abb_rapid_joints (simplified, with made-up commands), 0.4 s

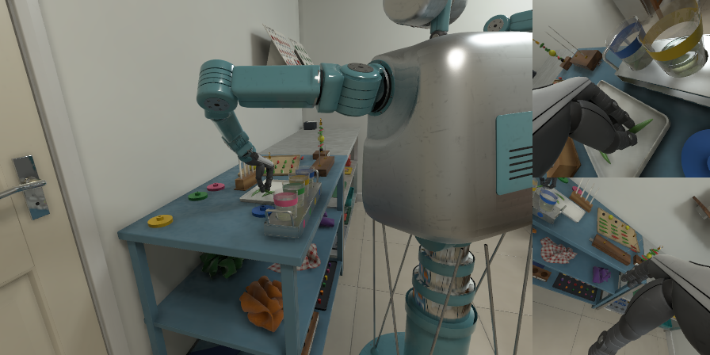R joints 58 132 -29 137 136 -53 -15, 301 -342 331, 0 0 -100, 87 50 0, 96, tips 15 -12 123, 21 106 124, 4 106 125. L joints -57 110 35 101 134 -33 -68, 449 341 54, 0 0 -100, -45 89 0, 5, tips 15 -32 125, 22 -51 126, 4 -53 126. Torso joints 273. Base. Camera -482 646 378, 91 -30 -28, -33 -94 -7
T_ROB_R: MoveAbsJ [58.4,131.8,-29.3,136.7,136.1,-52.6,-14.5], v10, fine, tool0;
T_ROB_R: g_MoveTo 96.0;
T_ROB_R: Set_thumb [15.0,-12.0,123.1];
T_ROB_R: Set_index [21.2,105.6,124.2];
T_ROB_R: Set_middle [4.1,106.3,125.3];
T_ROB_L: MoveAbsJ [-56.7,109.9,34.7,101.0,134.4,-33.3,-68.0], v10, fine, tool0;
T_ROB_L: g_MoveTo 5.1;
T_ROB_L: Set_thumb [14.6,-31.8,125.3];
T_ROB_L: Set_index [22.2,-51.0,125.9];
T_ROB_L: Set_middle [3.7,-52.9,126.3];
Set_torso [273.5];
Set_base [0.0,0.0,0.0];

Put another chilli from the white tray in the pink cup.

T_ROB_L: MoveAbsJ [-54.5,109.2,34.2,101.5,133.9,-35.3,-66.3], v30, fine, tool0;
T_ROB_L: g_MoveTo 0.0;
T_ROB_L: Set_thumb [14.9,-39.6,123.3];
T_ROB_L: Set_index [21.2,-46.9,124.7];
T_ROB_L: Set_middle [4.2,-50.6,125.2];
